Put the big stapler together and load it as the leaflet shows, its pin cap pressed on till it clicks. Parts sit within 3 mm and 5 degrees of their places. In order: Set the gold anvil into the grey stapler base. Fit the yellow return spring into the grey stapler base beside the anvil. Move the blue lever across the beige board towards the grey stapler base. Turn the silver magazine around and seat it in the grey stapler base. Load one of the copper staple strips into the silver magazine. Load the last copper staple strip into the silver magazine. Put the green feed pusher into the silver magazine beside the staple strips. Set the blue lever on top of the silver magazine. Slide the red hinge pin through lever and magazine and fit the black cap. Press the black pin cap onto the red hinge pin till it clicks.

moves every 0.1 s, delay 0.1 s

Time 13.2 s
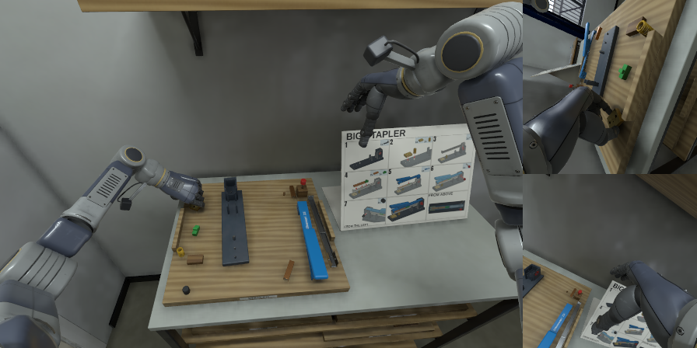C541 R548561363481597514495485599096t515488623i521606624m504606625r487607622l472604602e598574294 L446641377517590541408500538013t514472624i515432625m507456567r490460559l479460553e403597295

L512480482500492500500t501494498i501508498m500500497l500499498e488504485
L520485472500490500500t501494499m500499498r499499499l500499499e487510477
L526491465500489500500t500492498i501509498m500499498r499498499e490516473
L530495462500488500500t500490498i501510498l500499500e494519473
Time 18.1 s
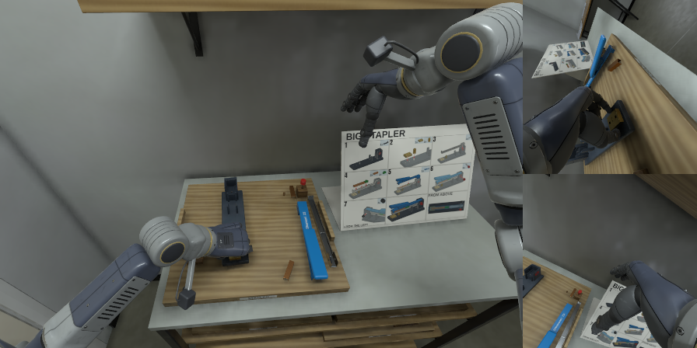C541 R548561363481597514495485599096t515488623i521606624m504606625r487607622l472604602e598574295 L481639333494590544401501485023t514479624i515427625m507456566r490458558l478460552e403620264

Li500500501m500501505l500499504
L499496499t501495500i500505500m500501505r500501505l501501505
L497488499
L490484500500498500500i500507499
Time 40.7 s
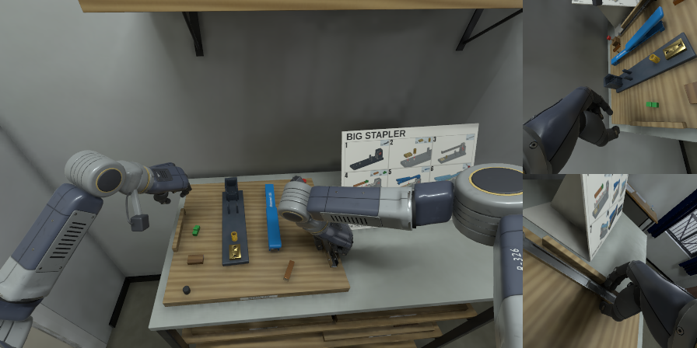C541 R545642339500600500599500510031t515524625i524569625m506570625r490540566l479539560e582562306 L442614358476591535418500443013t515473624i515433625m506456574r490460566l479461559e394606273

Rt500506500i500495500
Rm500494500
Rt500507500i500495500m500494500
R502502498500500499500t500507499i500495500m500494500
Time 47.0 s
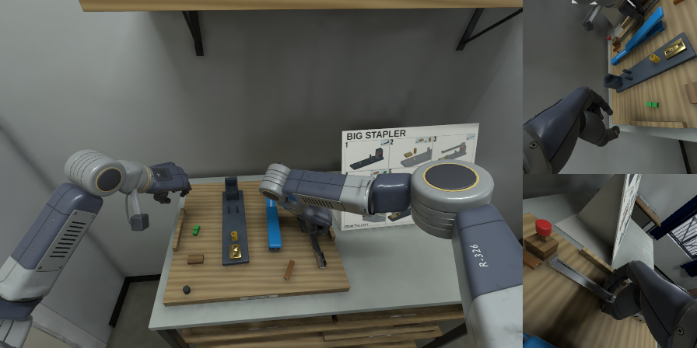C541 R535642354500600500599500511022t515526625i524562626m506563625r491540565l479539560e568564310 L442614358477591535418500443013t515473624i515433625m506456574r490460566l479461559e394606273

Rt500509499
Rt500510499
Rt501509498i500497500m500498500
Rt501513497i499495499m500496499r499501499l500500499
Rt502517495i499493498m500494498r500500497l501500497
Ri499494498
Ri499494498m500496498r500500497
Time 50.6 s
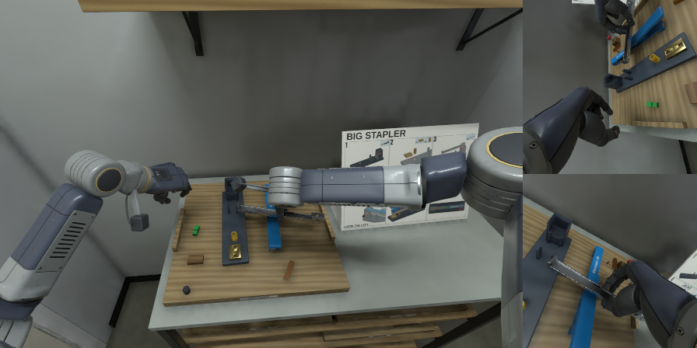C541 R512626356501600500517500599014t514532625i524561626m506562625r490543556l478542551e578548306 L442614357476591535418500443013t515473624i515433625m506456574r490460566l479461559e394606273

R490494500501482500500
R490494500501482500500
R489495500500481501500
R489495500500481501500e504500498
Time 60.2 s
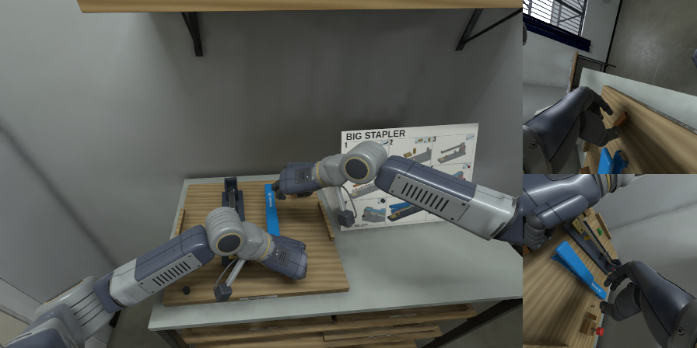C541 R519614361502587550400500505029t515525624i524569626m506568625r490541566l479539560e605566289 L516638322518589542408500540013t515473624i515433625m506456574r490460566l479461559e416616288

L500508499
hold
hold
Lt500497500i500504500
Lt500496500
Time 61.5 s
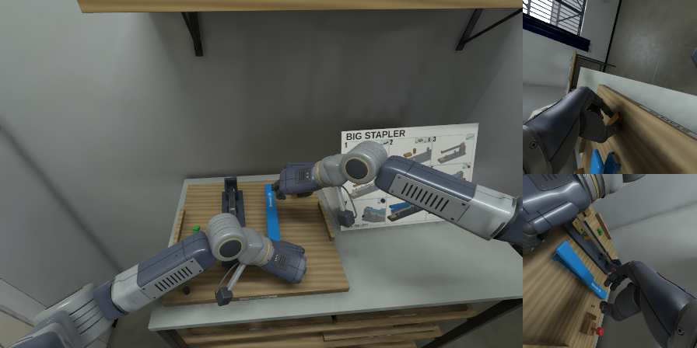C541 R519614361502587550400500505029t515525624i524569626m506568625r490541566l479539560e605566289 L516642322518589542408500540003t515467624i516441626m506456574r490460566l479461559e416617286

Lt501489497i502512496r500500497l501500497
Li502510497m500500497
Lt501488497m500500497r500500497l501499497
Li501510497m500500497r500500497l501499497
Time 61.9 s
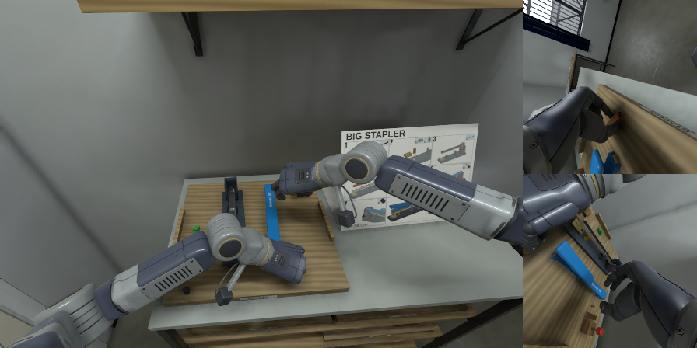C541 R519614361502587550400500505029t515525624i524569626m506568625r490541566l479539560e605566289 L516642322518589542408500540002t515466624i516443625m506456571r490460563l479461557e416617286

Lt501489497m500500497
L499498499m500500497r500500497l500500498
L500491499500498500500
L500482500500495501500i502511496m500500497r500499497l500500498
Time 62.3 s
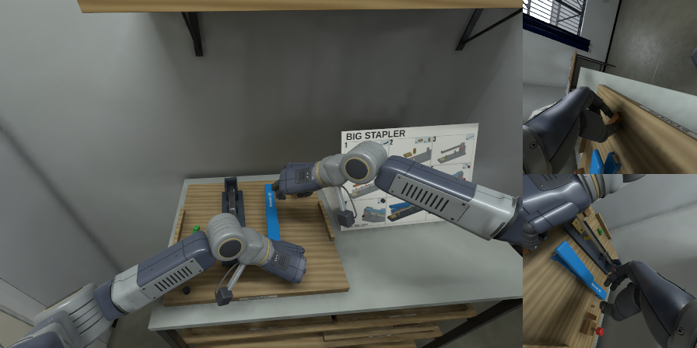C541 R519614361502587550400500505029t515525624i524569626m506568625r490541566l479539560e605566289 L516642322518589542408500540001t515466624i516443626m507456568r490460560l479460554e416617286

L497473501501492502500
L492468502501490503500m500500497l500499499
L484469506501487504500e497485516
L475474510502485504500m500499498r500499499l500499499
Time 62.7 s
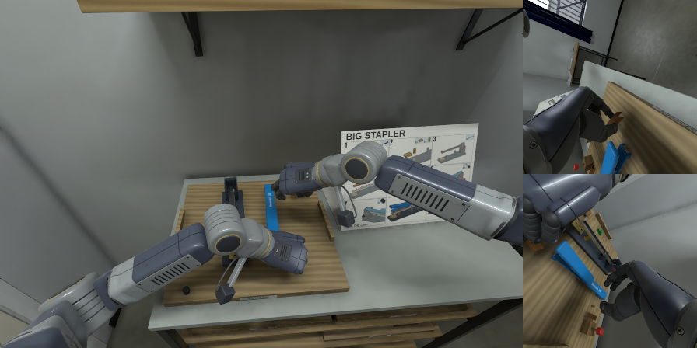C541 R519614361502587550400500505029t515525624i524569626m506568625r490541566l479539560e605566289 L514631322511589544405497530001t515466624i516443625m507456565r490459557l479460552e417614291

L467481514502484505500
L461488516501484505500
L459494517500485505500t502489496r499499499l500499499
L460498517500486504500
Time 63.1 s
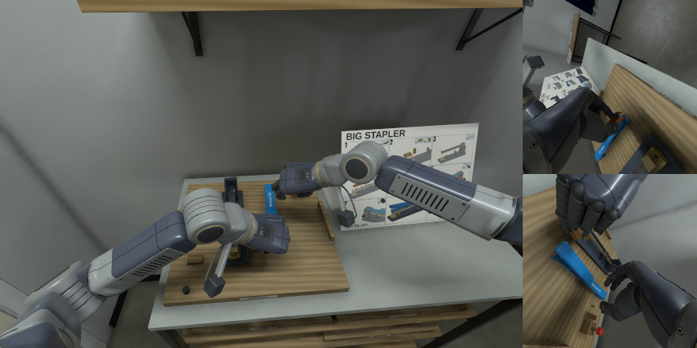C541 R519614361502587550400500505029t515525624i524569626m506568625r490541566l479539560e605566289 L500623329494588547401490506002t515466624i516443625m507455563r490458557l479459551e412610292

L465499515500488504500
L471501512500490504500e488496494
L481505508500493503500
L490508504
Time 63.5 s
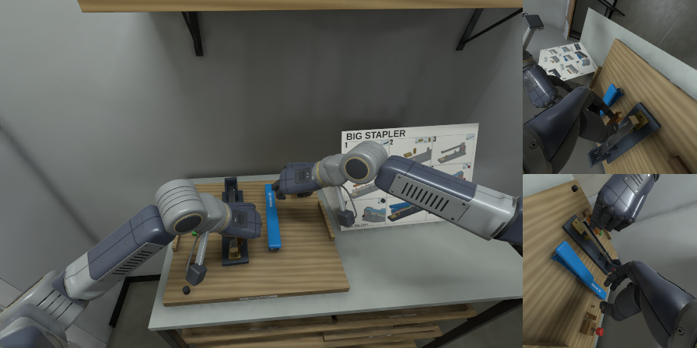C541 R519614361502587550400500505029t515525624i524569626m506568625r490541566l479539560e605566289 L484622335481588544402484488002t515466624i516443625m507455563r490458556l478458550e406609288

L496506501500499501500
hold
L500500499500499500500
hold
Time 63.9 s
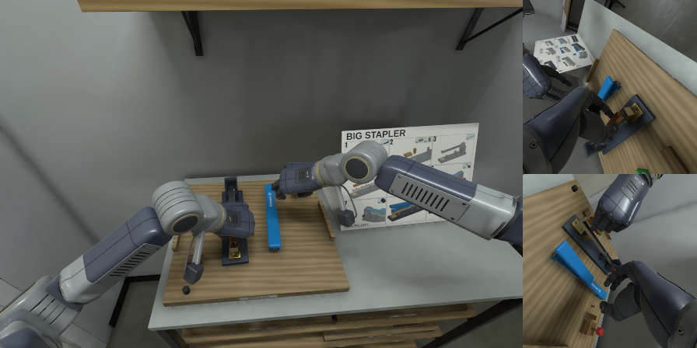C541 R519614361502587550400500505029t515525624i524569626m506568625r490541566l479539560e605566289 L481625337478587543403483485002t515466624i516443625m507455563r490458556l478458550e405609286

hold
hold
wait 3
L499503499501502498500
L498507500501503497500
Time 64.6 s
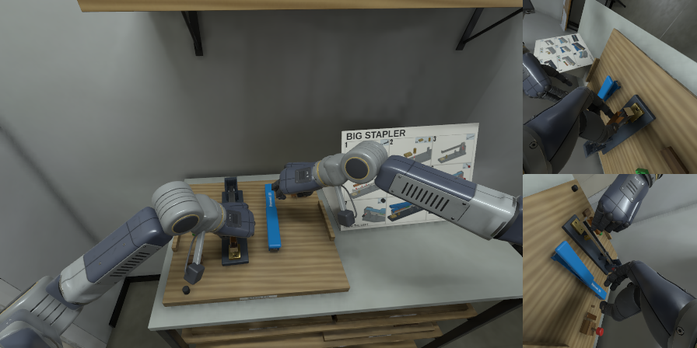C541 R519614361502587550400500505029t515525624i524569626m506568625r490541566l479539560e605566289 L481625337478587543403483485002t515466624i516443625m507455563r490458556l478458550e405610286

L499507500501502497500
L500505499500501499500
L500504499
L500504499
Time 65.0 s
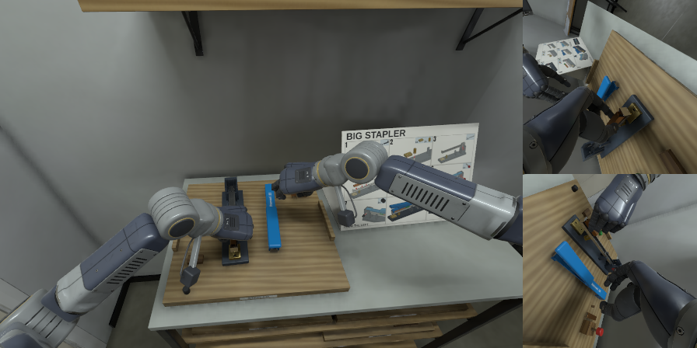C541 R519614361502587550400500505029t515525624i524569626m506568625r490541566l479539560e605566289 L481628337482588544402486487002t515466624i516443625m507455563r490458556l478458550e404612281

L501503499
L502501499
L502500499501500499500
L500500500501500497500
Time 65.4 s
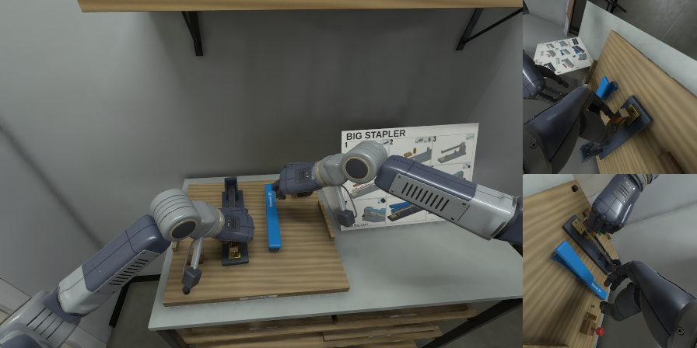C541 R519614361502587550400500505029t515525624i524569626m506568625r490541566l479539560e605566290 L482629337482588544402486487002t515466624i516443625m507455563r490458556l478458550e405613281

L498501499501500492500
L497501498501500487500
L497500497502500489500
L497500497501500493500
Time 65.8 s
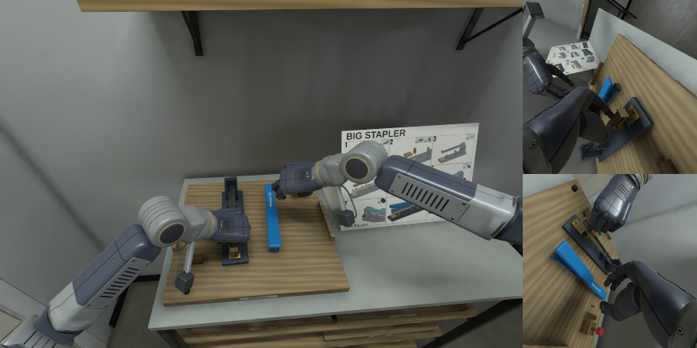C541 R519614361502587550400500505029t515525624i524569626m506568625r490541566l479539560e605566289 L481629337494589546401500487002t515466624i516443625m507455563r490458556l478458550e404617273

L499500498
hold
hold
Lt502490497r500499500
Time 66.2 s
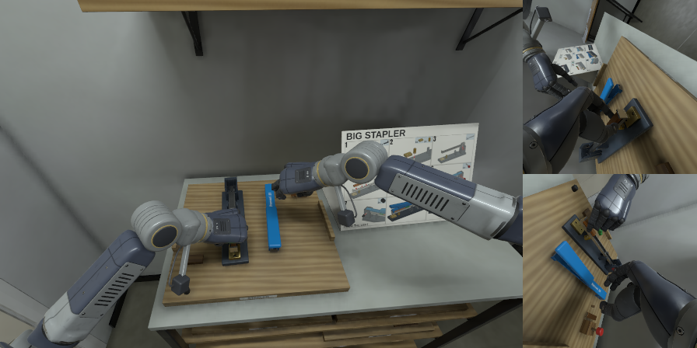C541 R519614361502587550400500505029t515525624i524569626m506568625r490541566l479539560e605566289 L481629337498589546401504487002t515466624i516443625m507455563r490458556l478458550e404619268

hold
hold
Lt501495498i501505498
Lt499500500i500500501r500501500
Lt500501500i500498500
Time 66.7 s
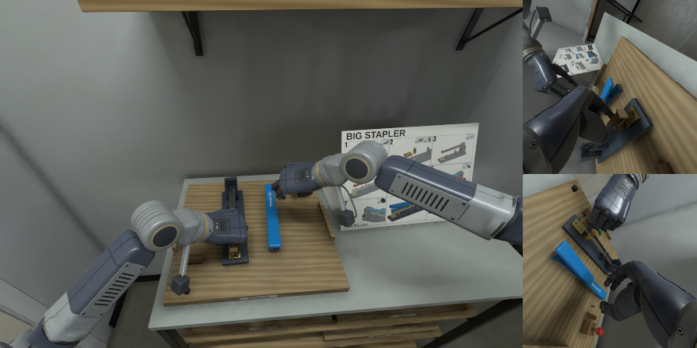C541 R519614361502587550400500505029t515525624i524569626m506568625r490541566l479539560e605566290 L481629337498589546401504487002t515466624i516443625m507455563r490457556l478458550e405619268

Lt500503500i500498500
Lt501504500i500497499
Lt500505500i499493499m500500502r500501502l500501501
Lt500503500i499494500m500503504r500503503l500501503
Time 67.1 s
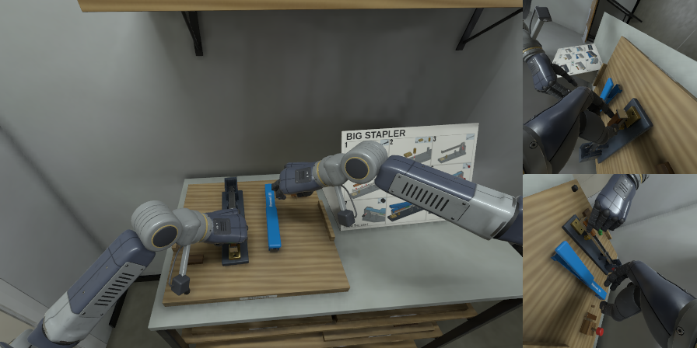C541 R519614361502587550400500505029t515525624i524569626m506568625r490541566l479539560e605566290 L481629337497589546401504487006t515469624i516440626m507455563r490458556l478458550e404619268

Lt500501500m500500505r500501506l501502506
R504499498500501500500 L501494499t500506500i500492500m500502505r500501504l500501504
R512499495499504500500 L502485501500498500500t500515500i500485500m500500506r500500503
R522499493499508500500 L506484507499494500500t500519501i500482500m499500505r500500502l500500502
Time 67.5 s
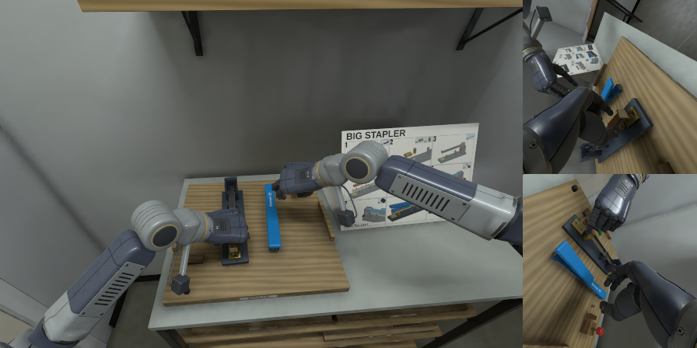C541 R520614361502587550400500505029t515525624i524569626m506568625r490541566l479539560e606566289 L481629337498589546401504487013t515473624i515433625m507456568r490460561l478460555e404619269

R529499491499510500500e515491483 L512491513497490500500m499499504r500500502
R535500490499512500500e518490478 L517497519495486499500r500500502
R540500488499515500500e520491474 L519500522495483499500m500500502r500500502l501500502
R543499487498516500500e520493471 L520501523495482498500r500500502
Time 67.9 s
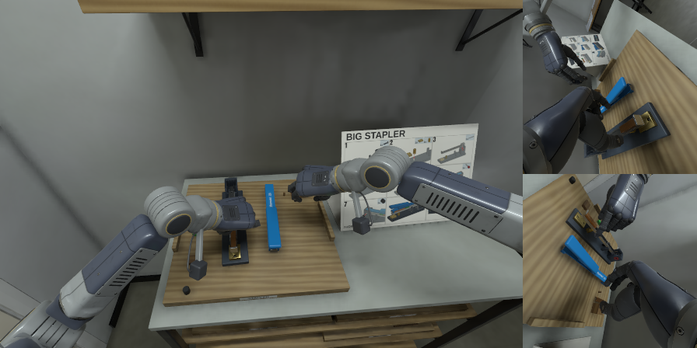C541 R532614358509587548402500520029t515525624i524569626m506568625r490541566l479539560e613563281 L485625342492591541404503473040t515491625i515416625m506456573r490460564l478460557e408616280

R544499487498516501500 L520500524495482498500r500500502
R544499486498516501500 L520500524496482498500l500501501
R545500486498516501500 L520501524496482497500
R544499487498516500500e511490470 L519501524496482497500
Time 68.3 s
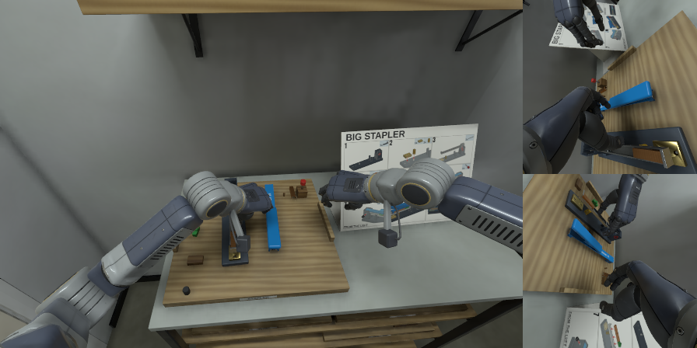C541 R551615352519589542410499543029t515525624i524569626m506568625r490541566l479539560e621562267 L494626353484594530415502448041t515492625i515415625m506456574r490460566l479460559e418613293

R542499488498515500500e508488473 L519501524496482496500
R538498489499514501500e507493473 L518501524496482496500
R533499490499512501500 L518501524496482496500
R526499492499510500500 L518501524497482496500
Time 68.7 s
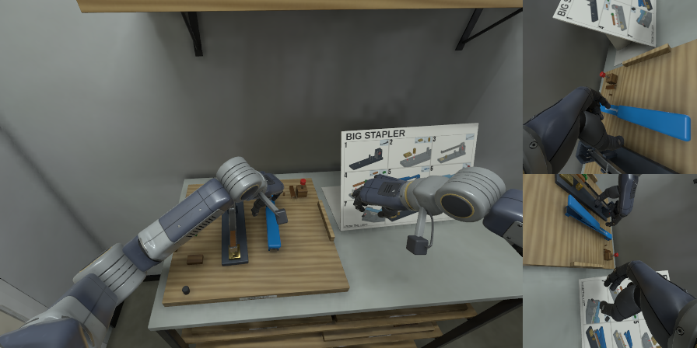C541 R570614347527590534422499562029t515525624i524569626m506568625r490541566l479539560e625558253 L502626363482597518432502426041t515492625i515415625m506456574r490460566l478461559e429608303

R520499494499508500500 L518501524497482495500e526486515
R512499496 L518501524498482495500
R505499498500502500500 L518501524498483495500
R500499499 L518501523498483494500
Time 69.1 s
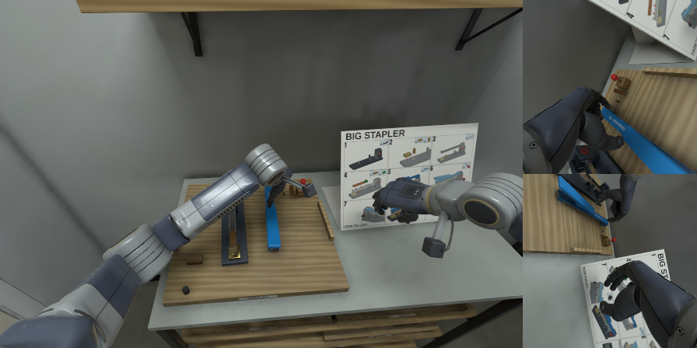C541 R580614344530591530429500571029t515525624i524569626m506568625r490541566l479539560e626558247 L511627374485598508455501411041t515492625i515415625m506456574r490460566l478461559e441602310

L517501523499482494500
L517501523499482495500
L517501523499482495500
L514504519500484495500
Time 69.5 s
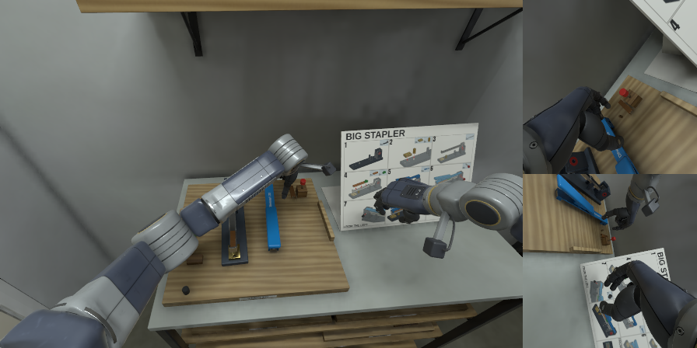C541 R580614344530591530430500572029t515525624i524569626m506568625r490541566l479539560e626558246 L519628384491600502481500402041t515492625i515415625m506456574r490460566l478461559e455596313

L510508515501486495500
L506512509501488496500
L502515504500491497500
L500512501500495498500
